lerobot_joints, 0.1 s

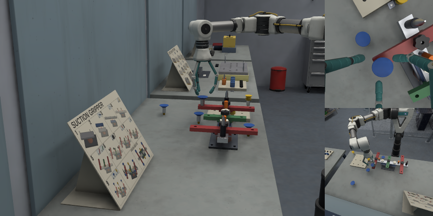R joints 92 49 -93 80 -88 89 91, 583 -257 183, -3 1 -100, -49 87 2, 64, tips 0 -39 200, 33 19 200, -33 19 199. Torso joints 439. Base. Camera 455 1519 603, 17 -95 -27, -98 -18 0
{"j1.pos": 91.8, "j2.pos": 48.5, "j3.pos": -92.8, "j4.pos": 79.7, "j5.pos": -87.6, "j6.pos": 89.4, "j7.pos": 91.4, "grip.pos": 36, "thumb_x.pos": 0.0, "thumb_y.pos": -38.7, "thumb_z.pos": 199.7, "index_x.pos": 32.8, "index_y.pos": 19.1, "index_z.pos": 199.5, "middle_x.pos": -32.9, "middle_y.pos": 19.2, "middle_z.pos": 199.4, "t1.pos": 439.4, "forward.pos": 0.0, "left.pos": 0.0, "turn_left.pos": 0.0}

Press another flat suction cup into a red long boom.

{"j1.pos": 91.0, "j2.pos": 50.9, "j3.pos": -92.8, "j4.pos": 75.8, "j5.pos": -88.8, "j6.pos": 88.5, "j7.pos": 85.1, "grip.pos": 37, "thumb_x.pos": 0.0, "thumb_y.pos": -38.8, "thumb_z.pos": 199.7, "index_x.pos": 33.1, "index_y.pos": 19.3, "index_z.pos": 199.6, "middle_x.pos": -32.6, "middle_y.pos": 18.6, "middle_z.pos": 199.5, "t1.pos": 439.5, "forward.pos": 0.0, "left.pos": 0.0, "turn_left.pos": 0.0}
